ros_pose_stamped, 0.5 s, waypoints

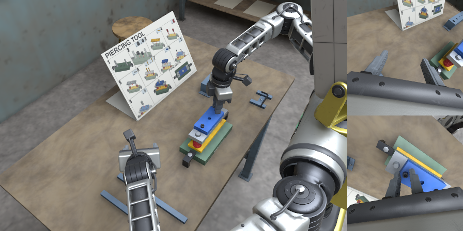R 380 -134 138, 1 0 -100, -69 73 0, 21. L 489 170 159, 51 -64 -57, -78 -63 0, 76. Base. Camera 115 562 879, 37 -57 -73, -84 -54 0
right_pose: {position: {x: 0.3798, y: -0.1340, z: 0.1380}, orientation: {x: -0.369, y: 0.929, z: 0.000, w: 0.003}}
right_gripper: {position: 0.0209}
left_pose: {position: {x: 0.4892, y: 0.1703, z: 0.1586}, orientation: {x: 0.799, y: -0.382, z: 0.418, w: 0.201}}
left_gripper: {position: 0.0759}
base: {forward: 0.0000, left: 0.0000, turn_left: 0.000}

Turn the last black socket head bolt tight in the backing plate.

right_pose: {position: {x: 0.3798, y: -0.1340, z: 0.1380}, orientation: {x: -0.497, y: 0.868, z: 0.002, w: 0.003}}
right_gripper: {position: 0.0000}
left_pose: {position: {x: 0.4896, y: 0.1701, z: 0.1591}, orientation: {x: 0.799, y: -0.382, z: 0.418, w: 0.201}}
